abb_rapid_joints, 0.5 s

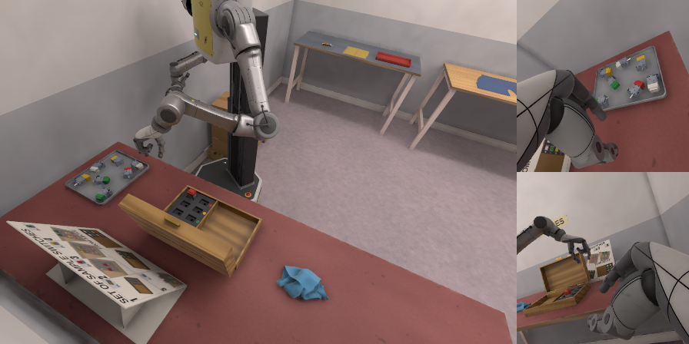R joints -31 30 -23 125 107 -39 -38, 246 -55 163, -13 92 -37, 87 28 40, 21, tips 14 25 134, 16 76 136, 7 47 80, -11 44 71. L joints -2 43 -9 128 43 -73 -2, 489 342 209, 2 5 -100, -84 54 1, 22, tips 14 -24 134, 17 -77 135, 6 -47 80, -11 -43 71. Torso joints 917. Base. Camera 552 1110 847, -43 -56 -71, -85 53 10
T_ROB_R: MoveAbsJ [-30.6,30.5,-22.5,125.2,106.7,-39.4,-38.1], vmax, fine, tool0;
T_ROB_R: g_MoveTo 20.8;
T_ROB_R: Set_thumb [14.3,24.9,134.2];
T_ROB_R: Set_index [16.5,76.3,135.8];
T_ROB_R: Set_middle [7.0,47.4,79.8];
T_ROB_R: Set_ring [-10.6,43.5,71.1];
T_ROB_L: MoveAbsJ [-2.3,43.1,-8.7,128.3,43.0,-73.5,-1.5], vmax, fine, tool0;
T_ROB_L: g_MoveTo 21.5;
T_ROB_L: Set_thumb [14.2,-23.8,134.2];
T_ROB_L: Set_index [16.6,-76.7,135.4];
T_ROB_L: Set_middle [6.4,-46.5,80.3];
T_ROB_L: Set_ring [-11.0,-43.2,71.4];
Set_torso [916.6];
Set_base [0.0,0.0,0.0];

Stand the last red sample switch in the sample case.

T_ROB_R: MoveAbsJ [-30.7,30.5,-22.5,125.3,106.7,-39.5,-38.2], vmax, fine, tool0;
T_ROB_R: Set_thumb [14.2,24.9,134.2];
T_ROB_R: Set_index [16.4,76.3,135.7];
T_ROB_R: Set_middle [6.9,47.3,79.0];
T_ROB_R: Set_ring [-10.6,43.6,70.4];
T_ROB_L: MoveAbsJ [8.3,20.9,-24.5,112.4,7.8,-75.5,18.5], vmax, fine, tool0;
T_ROB_L: g_MoveTo 20.5;
T_ROB_L: Set_thumb [14.4,-24.9,134.1];
T_ROB_L: Set_index [16.6,-75.7,135.4];
T_ROB_L: Set_middle [6.4,-47.5,80.3];
T_ROB_L: Set_ring [-11.0,-43.5,71.9];
